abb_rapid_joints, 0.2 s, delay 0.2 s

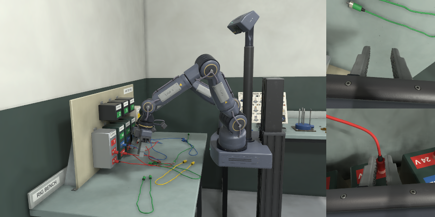R joints -26 68 -7 65 -16 32 35, 643 67 78, 35 20 -91, 0 98 21, 14. L joints 27 24 5 94 -30 44 19, 488 427 163, 20 9 -98, -42 91 0, 34. Torso joints 516. Base. Camera 142 1599 574, 19 -97 -16, -98 -19 -2
T_ROB_R: MoveAbsJ [-26.3,67.6,-7.1,65.0,-16.4,32.4,35.5], vmax, fine, tool0;
T_ROB_R: g_MoveTo 13.5;
T_ROB_L: MoveAbsJ [26.8,24.2,5.3,94.2,-29.7,44.4,18.7], vmax, fine, tool0;
T_ROB_L: g_MoveTo 34.2;
Set_torso [516.3];
Set_base [0.0,0.0,0.0];

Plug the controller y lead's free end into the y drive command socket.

T_ROB_R: MoveAbsJ [-26.4,67.4,-7.3,65.3,-16.4,32.4,35.7], vmax, fine, tool0;
T_ROB_R: g_MoveTo 33.5;
T_ROB_L: MoveAbsJ [26.8,24.3,5.3,94.2,-29.7,44.4,18.7], vmax, fine, tool0;
